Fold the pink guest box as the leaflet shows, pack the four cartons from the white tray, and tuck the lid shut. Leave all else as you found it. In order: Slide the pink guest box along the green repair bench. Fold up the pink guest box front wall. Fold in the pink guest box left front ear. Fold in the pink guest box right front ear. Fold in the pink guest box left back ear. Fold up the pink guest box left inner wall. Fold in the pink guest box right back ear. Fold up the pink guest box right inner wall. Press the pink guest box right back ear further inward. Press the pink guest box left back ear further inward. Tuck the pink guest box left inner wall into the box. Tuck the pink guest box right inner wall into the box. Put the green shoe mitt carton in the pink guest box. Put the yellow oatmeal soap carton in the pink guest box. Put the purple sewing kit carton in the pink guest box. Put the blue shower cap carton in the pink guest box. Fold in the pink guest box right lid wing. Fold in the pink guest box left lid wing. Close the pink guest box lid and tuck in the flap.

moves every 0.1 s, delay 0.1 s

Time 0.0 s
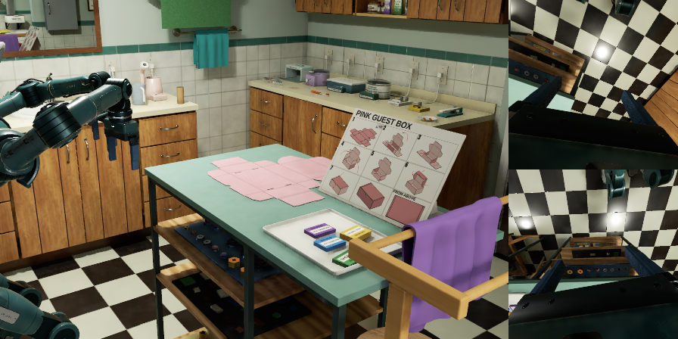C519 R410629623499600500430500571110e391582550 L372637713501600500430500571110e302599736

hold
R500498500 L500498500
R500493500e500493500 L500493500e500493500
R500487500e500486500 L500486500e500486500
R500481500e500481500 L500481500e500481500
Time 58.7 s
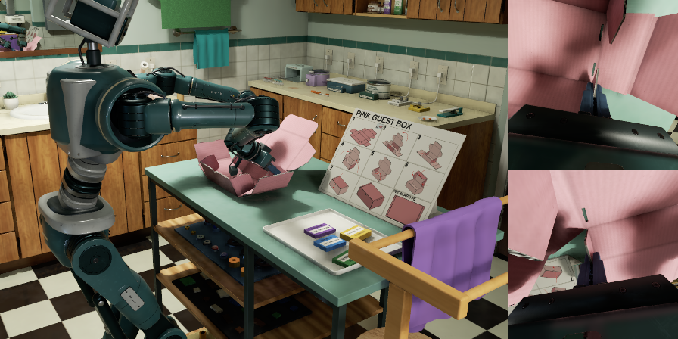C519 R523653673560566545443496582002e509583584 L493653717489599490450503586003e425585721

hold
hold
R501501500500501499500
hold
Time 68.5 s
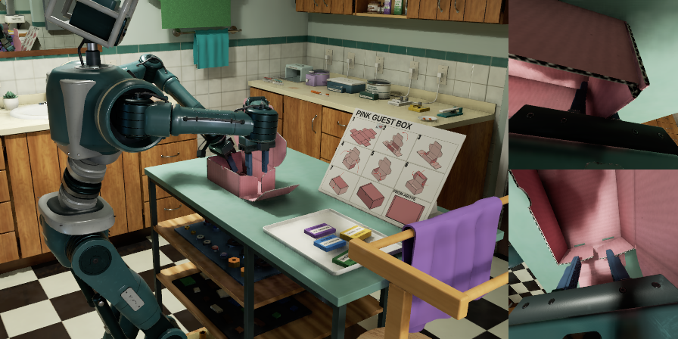C519 R506650662501600500584499555047e508589587 L486661711539588526445499583017e411575732

hold
L501511500499500500503
L501511499500500500495
L501509500500500499485
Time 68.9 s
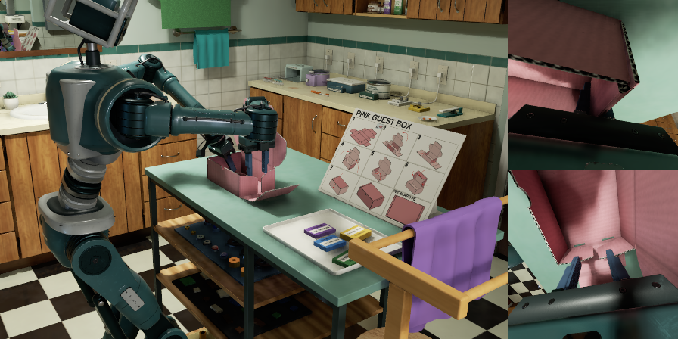C519 R506650662501600500584499555047e508589587 L486662711539589525445500584015e411575733

hold
L501508500
L501508499501500499514
L502509499
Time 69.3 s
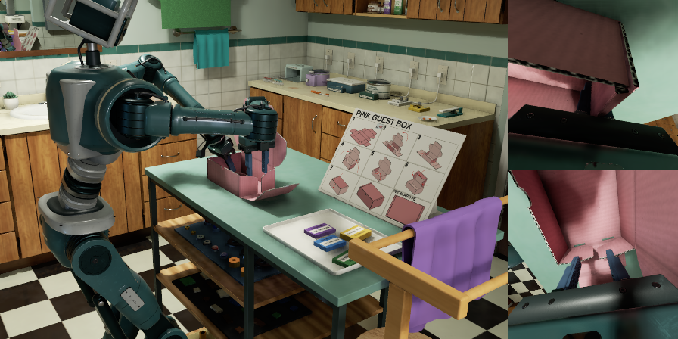C519 R506650662501600500584499555047e508589587 L486662712539589525445500583009e411575733

L501510500501500500500
L499512502505500502500
L498514505508500504500
L498515504506500504500
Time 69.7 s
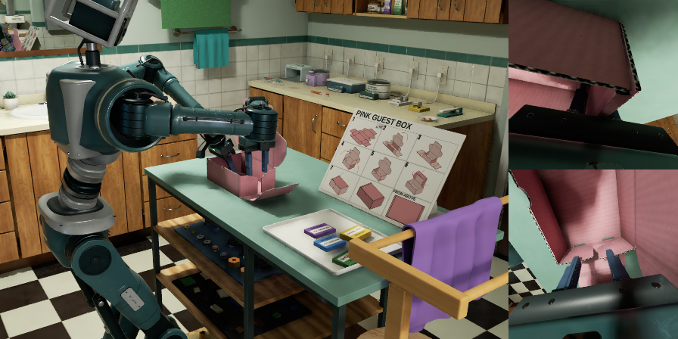C519 R506649662501600500584499555047e508589587 L486662712537588528446496584024e413575732

L499514503504499502500
L500514502
L500514502502499499500
hold
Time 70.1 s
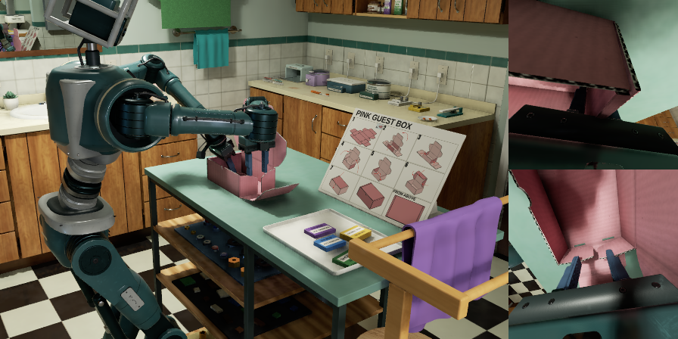C519 R506650662501600500584499555046e508589587 L485663712535589530446492584024e413575731

hold
hold
R500488499 L502509498498499497495
R501472496501500500474 L504506496495499494500
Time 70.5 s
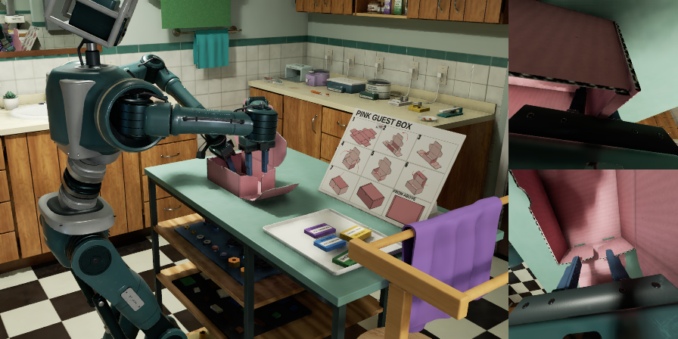C519 R506650662501600500584499555046e508589587 L485663712535589530446493584024e413575731

R507457487503497499500 L503505497497499495500
R514454476505492497500
R524465465511482493500
R532480457517473489500
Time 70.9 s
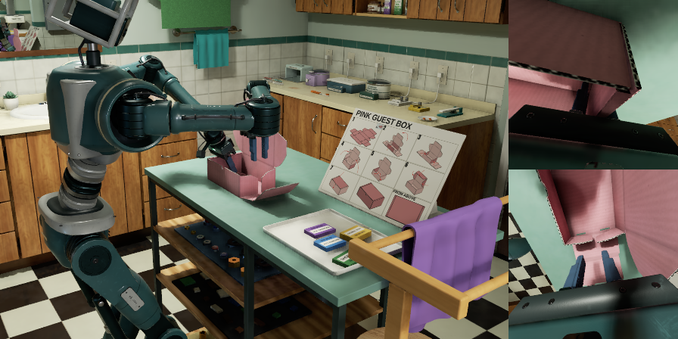C519 R509634656503600504580495559026e510582578 L486662711539589525446500584019e411576733

R537496455520469488500
R540507456521467487500
R538517462519469488500
R534522468518472489500
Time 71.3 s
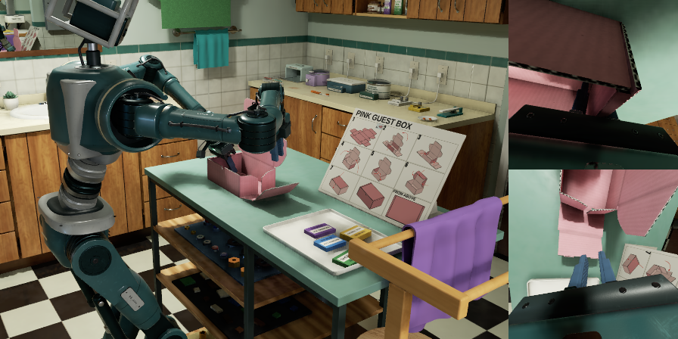C519 R526631635511591540539459583020e501586537 L486662711539589525446500584019e411576733

R527529477517474489500
R519536488515475489500
R513540496514476490500
R505542506512481492500
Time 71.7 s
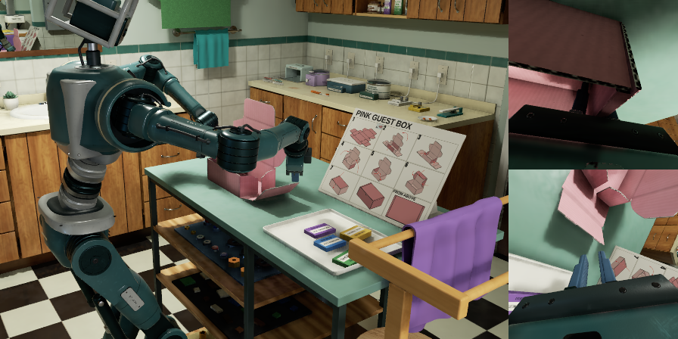C519 R535642627505579561504438579020e495590528 L486662711539589525446500584019e411576733

R496543518509487494500
R490534524505492496500
R487522523
R491510514
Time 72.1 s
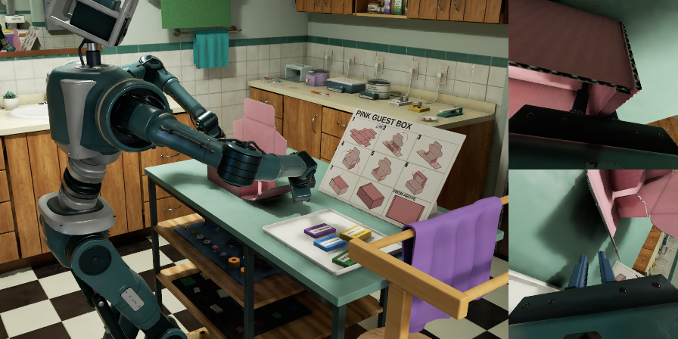C519 R534660634497569572482428568020e497600534 L486662711539589525446500584019e411576733

R496504506
hold
hold
R496497507500500500506
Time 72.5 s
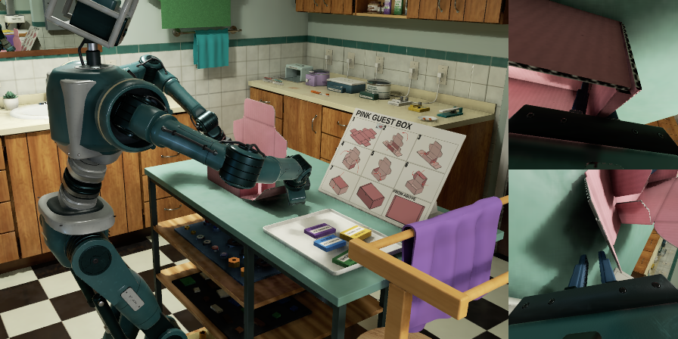C519 R532661636498569572482429568020e497600535 L486662711539589525446500584019e411576733

R492493512500500500530
R492491510
R495491504500500500532
R495490503
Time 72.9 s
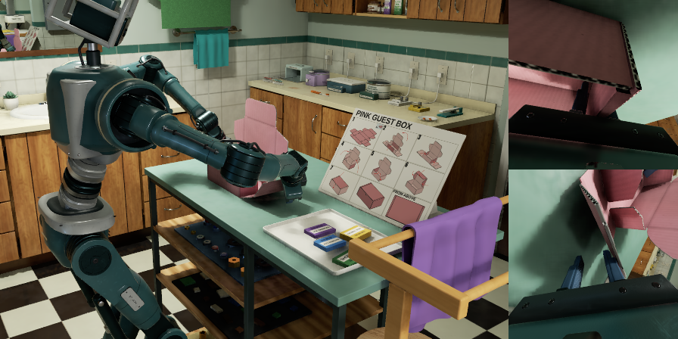C519 R529658640498569572482429568046e498599535 L486662711539589525446500584019e411576733

R494487507500499499500
R492483515500495495500
R490481522500491491500
R488482527500488488500
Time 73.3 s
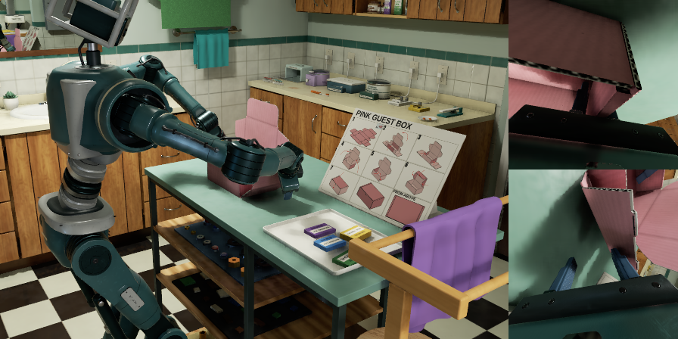C519 R526651644498569572475430567064e499598537 L486662711539589525446500584019e411576733

R487485528500487487500
R487490530500487486500
R487494530500487486500
R486498530500487486500
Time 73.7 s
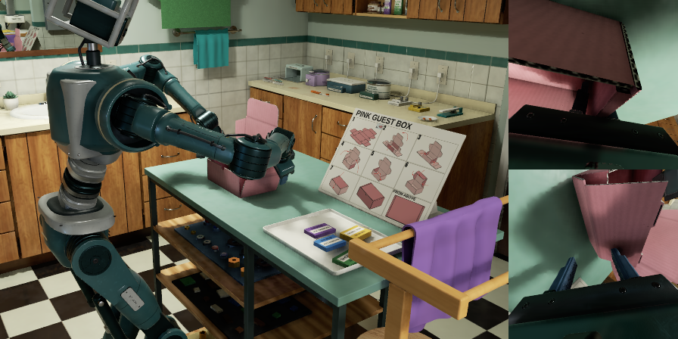C519 R521646655498569572452436560064e502598544 L486662711539589525446500584019e411576733

R486501530499488487500
R487506525497494490500
R488510520495501494500
R491513514494504496500e504501520
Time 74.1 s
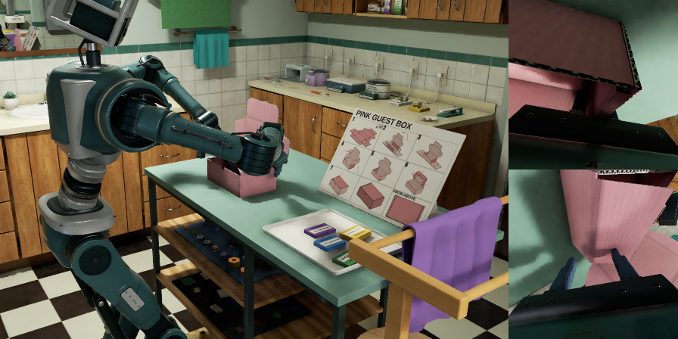C519 R514646668501572570432449553064e506600557 L486662711539589525446500584019e411576733

R494516509493505496493e503501517
R496518504491506495500e503500518
R498518500488507493482e502502519
R500516496487508492500e502501520
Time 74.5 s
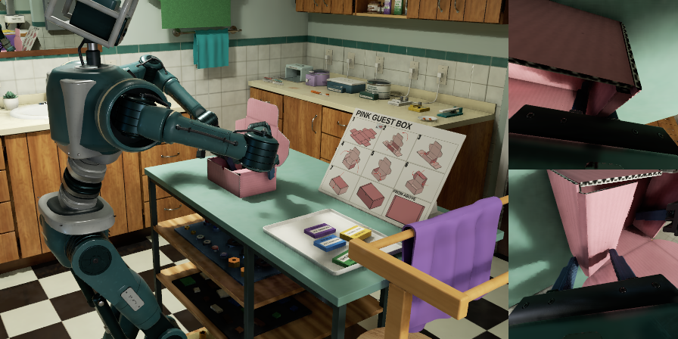C519 R512652672510578562433459562057e507600562 L486662711539589525446500584019e411576733

R500516494487509492479
R501516493487508493500
R502514493487508493490
R502515494487508493493
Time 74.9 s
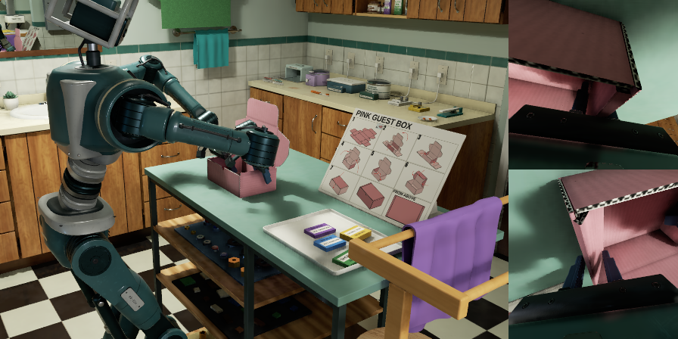C519 R512657669527586544438480576030e508600571 L486662711539589525446500584019e411576733

R503514494487508492500
R503517495491506495500
R503517497
R503514497
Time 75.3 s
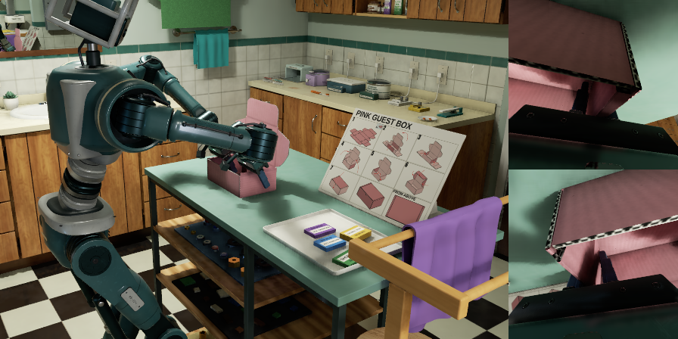C519 R512662668540588527445499584023e507601580 L486662711539589525446500584019e411576733

R503514497499500501477
hold
hold
hold
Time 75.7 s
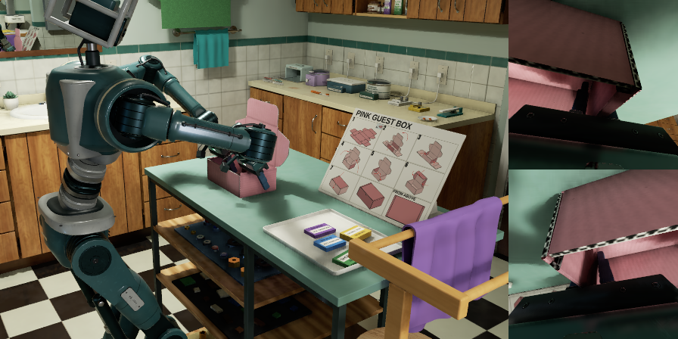C519 R512663667540588525446500584014e507601581 L486662711539588525446500584019e411576732

R502512500500499500503
hold
hold
hold
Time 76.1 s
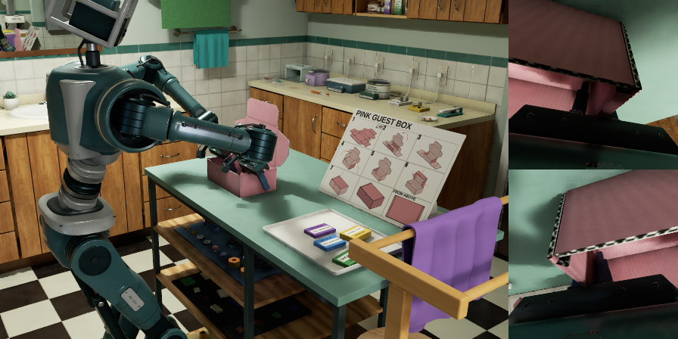C519 R512664667539589526445500584014e507601580 L486662711539589525446500584019e411576733

R502509500500501499486
hold
hold
hold
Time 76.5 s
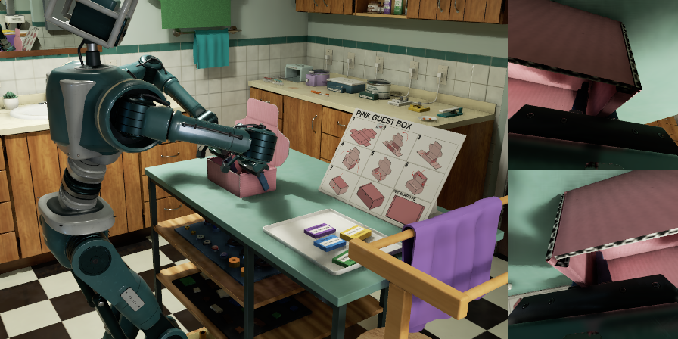C519 R513664667539589526446499584009e507601580 L486662711539589525446500584019e411576733

R501510501500500499515
R501511501
R502512500500501498500
R504513498496501496500
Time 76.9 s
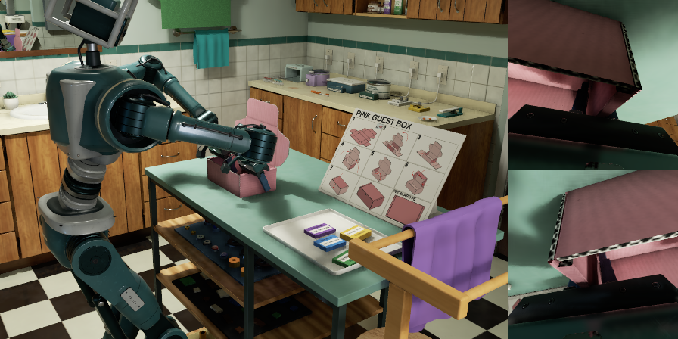C519 R513664667539588526445500584024e507601580 L486662711539589525446500584019e411576733

R505516496493501494500
R504516497495501495500
R503516498
R503515499499501498500
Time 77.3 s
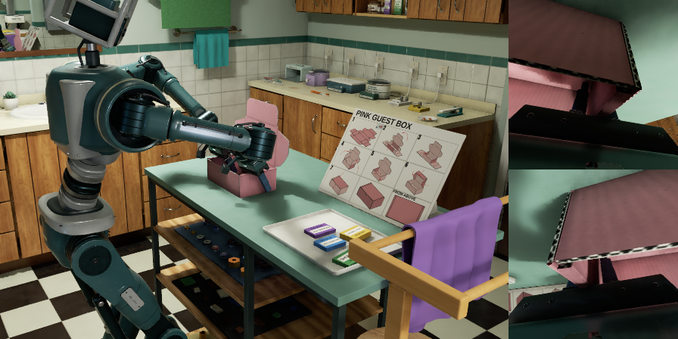C519 R513664666542588520445507583024e507601583 L486662711539588525446500584019e411576732

hold
R503514500 L500506500500500500505
R500505502504500500500 L499500499
R497493503508500502500 L498492498501500499520
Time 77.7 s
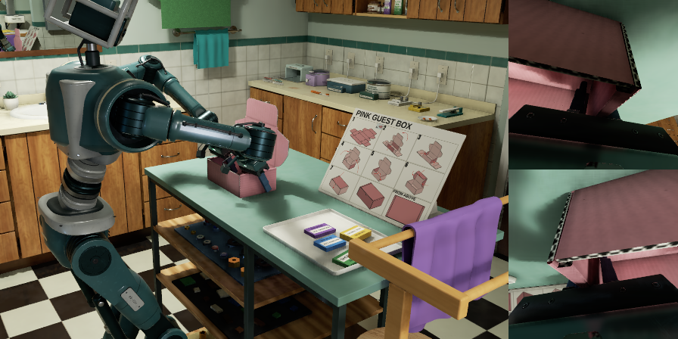C519 R513664666541589521445505583024e507601582 L486662711539589524446500584024e411576733

R493479499506501501500 L494478496e494483502
R489466493 L488464494501499499500
R487457483 L480455497499495500500
R489453473501500500500 L475453503496489501500
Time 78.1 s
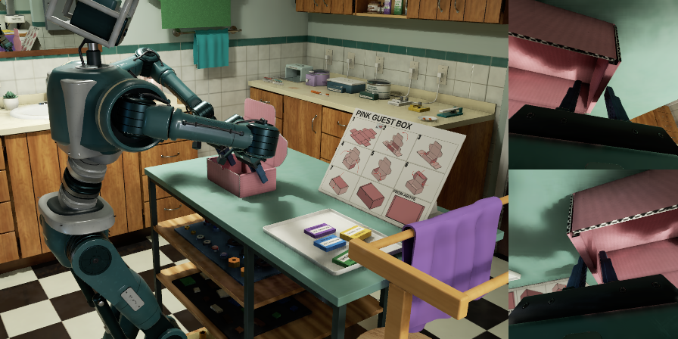C519 R509651663540588526446500584024e509595577 L481648709539588526444501583044e406566734

R501461459 L475460513492477502500
R513474448500500500540 L476471522488466503500
R522487442499500500540 L477477528486460504500e478491506
R527495441499500501540 L477479530486458504500e479492505
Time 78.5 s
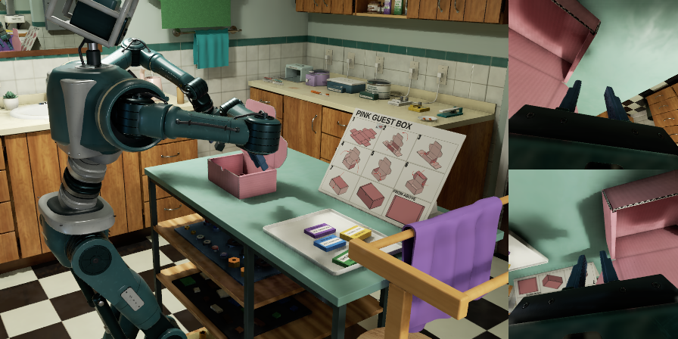C519 R513639642540588526446500584034e507588554 L470634717524594525413509549044e395560738

R529500441500500501540 L476481531486458504500
R530502442500502501540 L477481531486459504500
R530504442500509503540 L477481531486459504500
R530504443501518507538 L477481530487460504500
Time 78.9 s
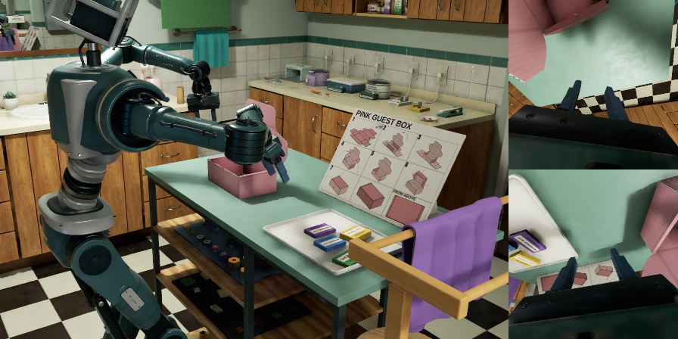C519 R526639617539589524450498587070e496586529 L460625730507599514401508487044e385559741

R530504443501526511500 L480484527488464503500
R530503443501531512500 L484486522490470502500e485498502
R530504442502533513500 L490492513494482502500
R530504443502533513500
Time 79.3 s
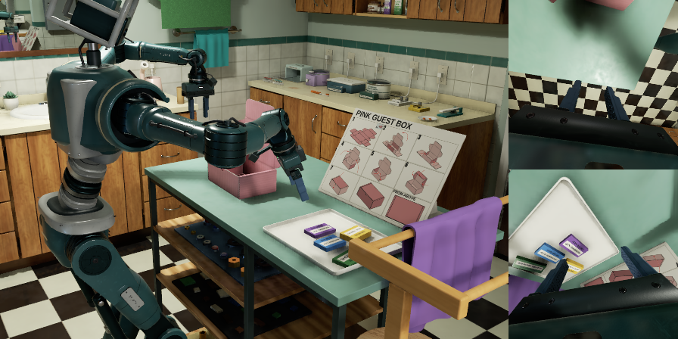C519 R539640592531595511492491599099e488584519 L453619739501600500416500446044e378559742

R530504442501533513500
R530504443501533513500
R530505444501533513500
R529507444502532513500 L500500501
